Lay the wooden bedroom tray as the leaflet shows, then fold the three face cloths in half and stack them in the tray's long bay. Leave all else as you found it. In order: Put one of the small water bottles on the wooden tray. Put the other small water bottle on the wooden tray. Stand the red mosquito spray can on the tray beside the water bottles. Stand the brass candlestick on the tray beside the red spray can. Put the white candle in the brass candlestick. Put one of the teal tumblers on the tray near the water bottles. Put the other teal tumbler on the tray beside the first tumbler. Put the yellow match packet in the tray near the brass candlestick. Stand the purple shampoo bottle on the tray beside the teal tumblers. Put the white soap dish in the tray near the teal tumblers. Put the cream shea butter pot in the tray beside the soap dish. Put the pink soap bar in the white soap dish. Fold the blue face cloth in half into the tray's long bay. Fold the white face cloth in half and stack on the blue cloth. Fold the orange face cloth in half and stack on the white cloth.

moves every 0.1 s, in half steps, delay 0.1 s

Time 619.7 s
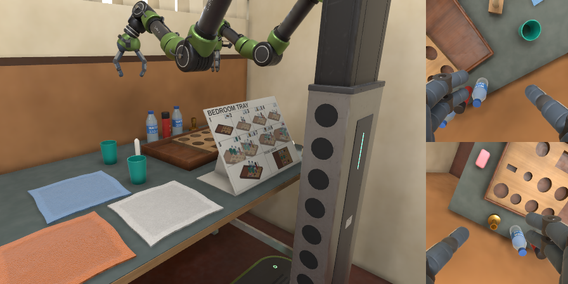C518 R504523631500600500482500402062t500460645i512539647m488539647e559502563 L417522545500600500401500486062t500540645i512461647m488461647e487504490

R385488502500492500500t500503500i500498500m500498500 L471478540499522498500t500497500i500502500m500502500
R378486497500490500500t500510499i500492499m500492499 L468476542499522498500t500490499i500508499m500508499
R377482490501490502500t500503500i500497500m500497500 L468474542500522500500t500497500i500503500m500503500
R379478483501490502500t500510498i500492499m500492499 L468472542501522502500t500490498i500508499m500508499
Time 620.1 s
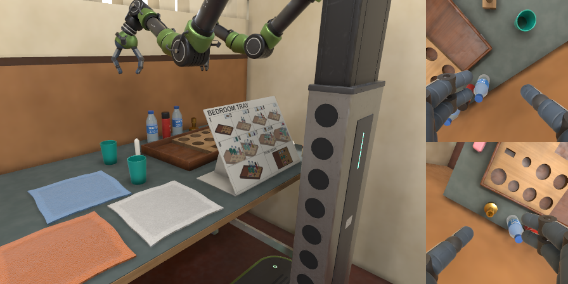C518 R484521632501600499487500401048t500468645i512533646m488533646e548492566 L411519552501600499400501498048t500532645i512467646m488467646e482499494

R382474473501490502500t500497500i500501500m500501500 L469470541501524502500t500503500i500499500m500499500
R384472466501490502500 L470468543503524500500
R387470458501490502500 L470468543503524500500
R391470453501490502500 L472468541501522502500
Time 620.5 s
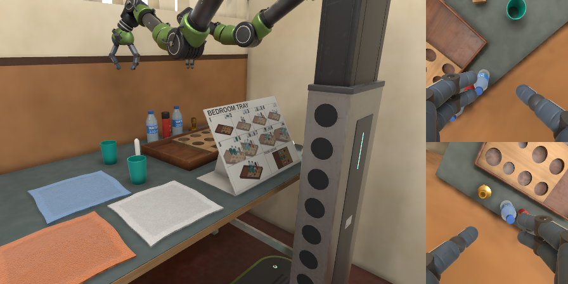C518 R466517628501600500492500400051t500466645i512533646m488533646e536480566 L406515558501600500401501511050t500534645i512467646m488467646e478493498

R410472455501490502500 L475472536501520502500
R432476462 L482476528501514502500
R460484474 L490484516501510502500
R482490484498498501500 L498490507
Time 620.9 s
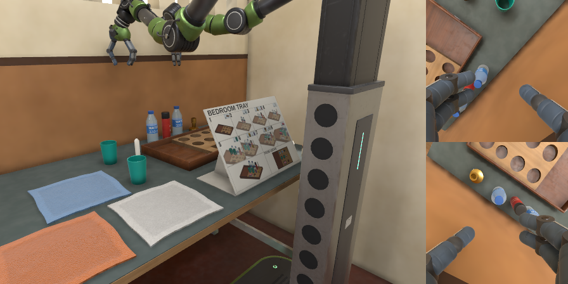C518 R453514622501600500496500400052t500465645i512534646m488534646e529469564 L402511563500600500402500520051t500535645i512467646m488467646e475488501

hold
hold
L503498500500500500500
L503498500
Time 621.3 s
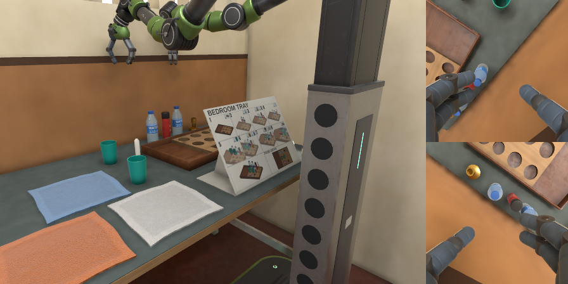C518 R452514621500600500497500400052t500465645i512534646m488534646e528468564 L402511564500600500402500521051t500535645i512467646m488467646e475488501

hold
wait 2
R507496499 L504496499
hold
hold
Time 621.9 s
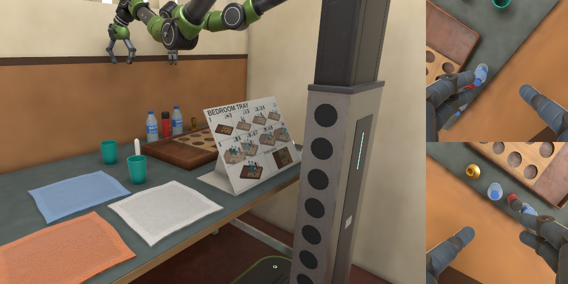C518 R452513621500600500497500400052t500465645i512534646m488534646e528468564 L402511564500600500402500521051t500535645i512467646m488467646e475488501

hold
hold
R506500498 L504500499
R506508498e498504501 L504508499e497504503
R506520498e497516503 L504520499e497518503
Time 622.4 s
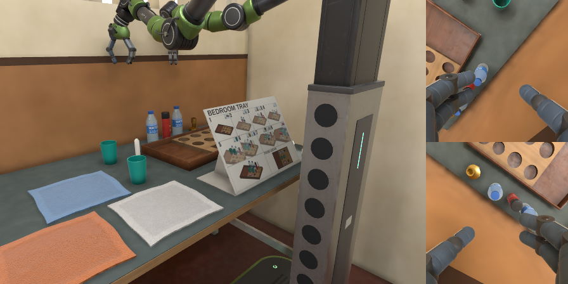C518 R452514621500600500497500400052t500465645i512534646m488534646e528468564 L402511564500600500402500521051t500535645i512467646m488467646e475488501

R504536499e497530503 L504536499e495532504
R504550499e497542503 L502550499e497544503
R503564500e497548503 L502562499e498552501
R504568499e498552501 L502568499e498556501
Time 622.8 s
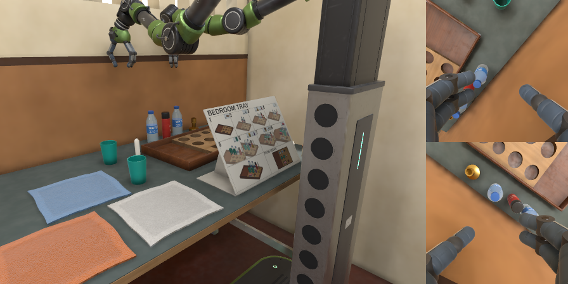C518 R452519621500600500497500400052t500465645i512534646m488534646e528475564 L403517564500600500402500521051t500535645i512467646m488467646e475494501

R504566499e498552501 L502566499e498556501
R504560499e497552503 L504560499e498556501
R503560497e497552503 L504560499e497556503
R503562497e497554503 L504560499e497558503
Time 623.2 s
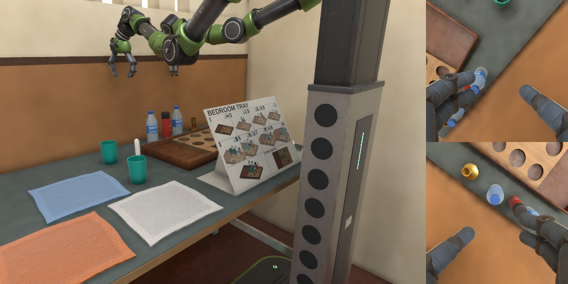C518 R452531621500600500497500400052t500465645i512534646m488534646e528484564 L402528564500600500402500521051t500535645i512467646m488467646e475504501

R503562497e497554503 L504562499e497558503
R504560499e497556503 L502562499e497558503
R504560499e497556503 L502560499e497558503
R504562499e497556503 L502562499e497558503
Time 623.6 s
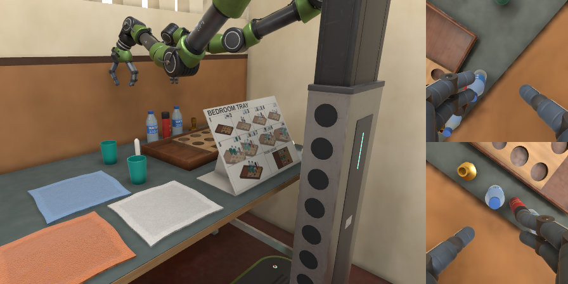C518 R452540621500600500497500400052t500465645i512534646m488534646e528494564 L402537564500600500402500521051t500535645i512467646m488467646e475514501

R504560499e497556503 L503560497e497558503
R504562499e497556503 L504562499e497558503
R504560499e497556503 L504562499e497558503
R504560499e497556503 L503560500e497558503
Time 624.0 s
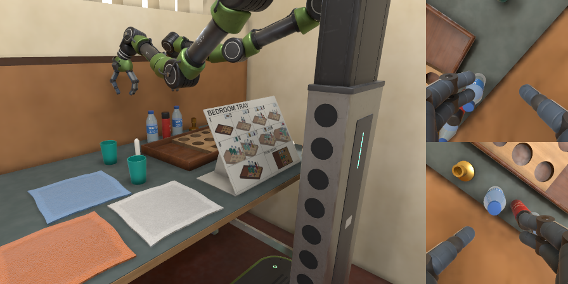C518 R452549621500600500497500400052t500465645i512534646m488534646e528504564 L402547564500600500402500521051t500535645i512467646m488467646e475524501

R504560499e497556503 L503560500e497558503
R503556497e497556503 L502556499e495556504
R503548497e497552503 L503548497e495554504
R503536497e497538503 L503534497e495540504
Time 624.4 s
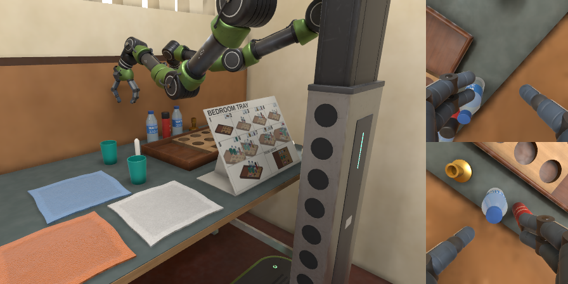C518 R452559621500600500497500400052t500465645i512534646m488534646e528514564 L402556564500600500402500521051t500535645i512467646m488467646e475533501

L503520497
hold
R504502499
hold
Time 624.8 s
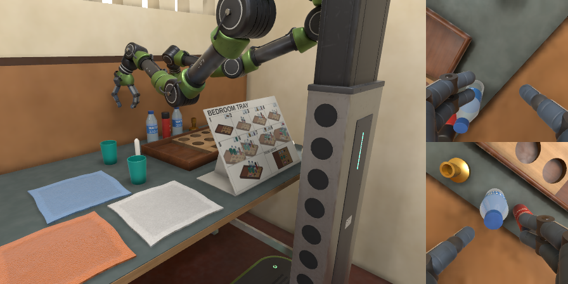C518 R452562621500600500497500400052t500465645i512534646m488534646e528517564 L402559564500600500402500521051t500535645i512467646m488467646e475536501

L503500500
hold
hold
R503506500
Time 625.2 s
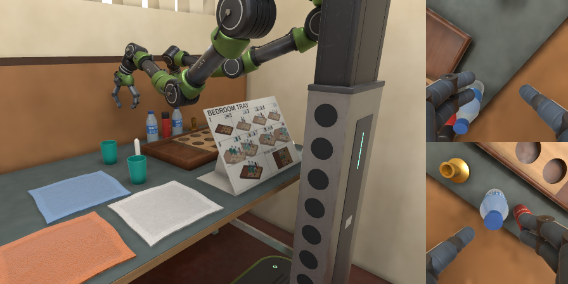C518 R452562621500600500497500400052t500465645i512534646m488534646e528517564 L402560564500600500402500521051t500535645i512467646m488467646e475536501

R503514500501500502500
R501524502
R501532504t500503500i500497500m500497500
R501538504t500504500
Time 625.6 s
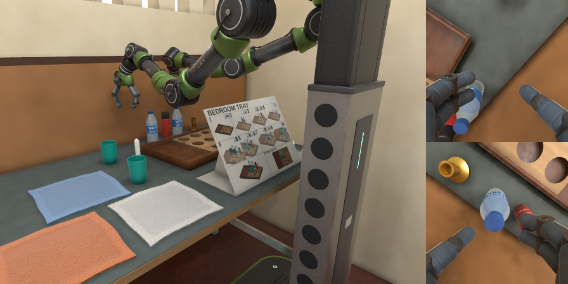C518 R452566622500600500497500400050t500466645i512533646m488533646e528517564 L403560564500600500402500521051t500535645i512467646m488467646e475536501

R500540503t500503500
R503536500t500505500i500496500m500496500
R503528497t500500501i500499500m500499500
Rt500499500
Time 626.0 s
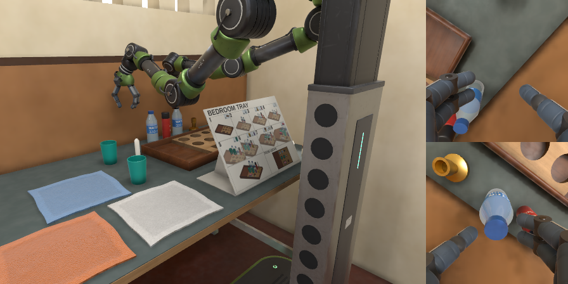C518 R451572622500600500497500400044t500469645i512530646m488530646e528516564 L402560564500600500402500521051t500535645i512467646m488467646e475536501

Ri500501500m500501500
R504502499t500499500
hold
Rt500505500i500495500m500495500
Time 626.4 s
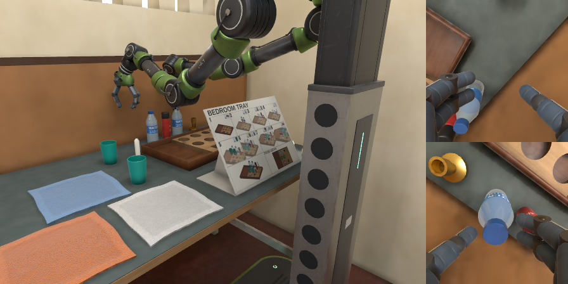C518 R451573622500600500497500400046t500468645i512530646m488530646e528517564 L403560564500600500402500521051t500535645i512467646m488467646e475536501

hold
Rt500505500
Rt500505500i500495500m500495500
Rt500505500i500495500m500495500
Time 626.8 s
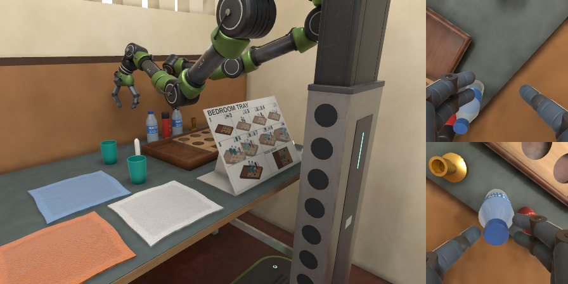C518 R451573622500600500497500400034t500474645i512525646m488525646e528517564 L403560564500600500402500521051t500535645i512467646m488467646e475536501

Rt500505500
Rt500505500i500495500m500495500
Rt500502500i500496500m500496500
Rt500499500i500496500m500496500
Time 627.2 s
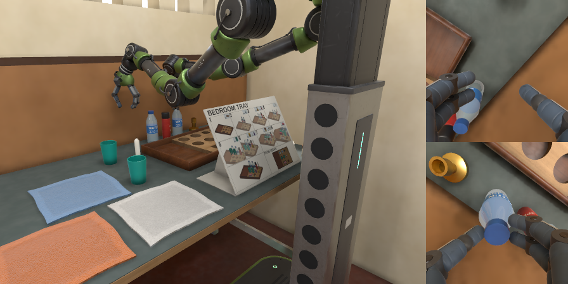C518 R451573623500600500497500400025t500478645i512520646m488520646e528517564 L403560564500600500402500521051t500535645i512467646m488467646e475536501

Ri500495500m500495500
hold
Ri500495500m500495500
Ri500495500m500495500
Ri500499500m500499500
Rt500508497i500497498m500497498
Rt500515495i500493496m500493496
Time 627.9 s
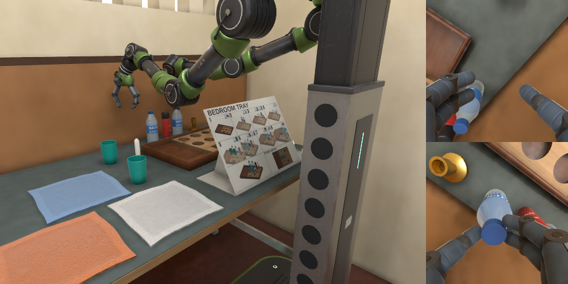C518 R451572622500600500497500400023t500475646i512515647m488515647e528517564 L403560564500600500402500521051t500535645i512467646m488467646e475536501

Rt500518493i500489495m500489495
Rt500516495
Ri500488496m500488496
hold
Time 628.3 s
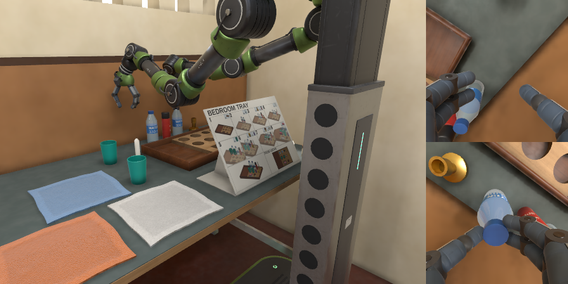C518 R451573622500600500497500400020t500478644i512515646m488515646e528517564 L403560564500600500402500521051t500535645i512467646m488467646e475536501

hold
Rt500514495
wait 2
R503494497 L502494499
R503482497e497476503 L502482499e497480503
R503464497e497460503 L502466499e497464503
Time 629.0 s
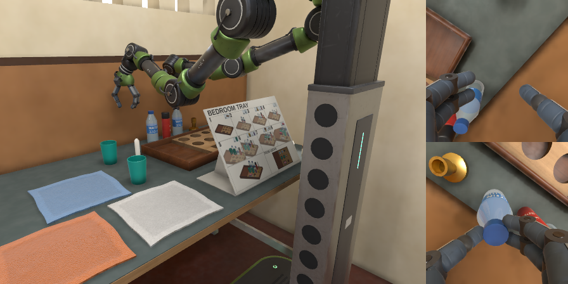C518 R451572622500600500497500400020t500478644i512515646m488515646e528516564 L402559564500600500402500521051t500535645i512467646m488467646e475536501

R504442499e497446503 L503446497e497448503
R506430498e497438503 L506436498e495440504
R506428498e497436503 L506432498e495436504
R506436498e497434503 L504440499e497438503
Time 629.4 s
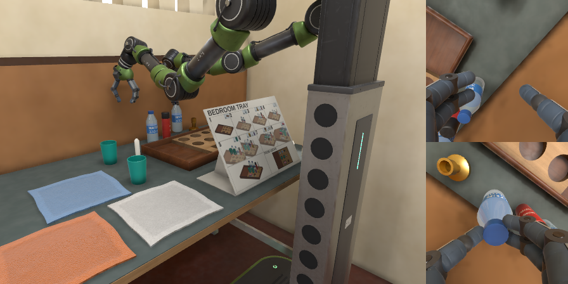C518 R451562622500600500497500400020t500478644i512515646m488515646e528509564 L403549564500600500402500521051t500535645i512467646m488467646e475529502

R506438498e497434503 L502442499e497438503
R504438499e497432503 L502442499e497438503
R504438499e497434503 L502442499e497438503
R504440499e497434503 L503444497e497440503
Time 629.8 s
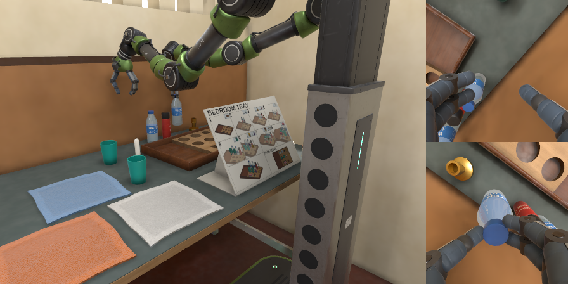C518 R451554623500600500497500400020t500478644i512515646m488515646e528501564 L402541564500600500402500521051t500535645i512467646m488467646e474520502

R506444498e497434503 L504448499e498442501
R505454496e497434503 L504456499e500444500
Re497450503
hold
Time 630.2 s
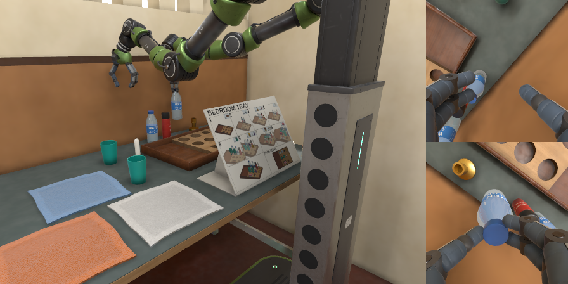C518 R451548622500600500497500400020t500478644i512515646m488515646e528493564 L402535564500600500402500521051t500535645i512467646m488467646e475512501

hold
R504494499
hold
hold
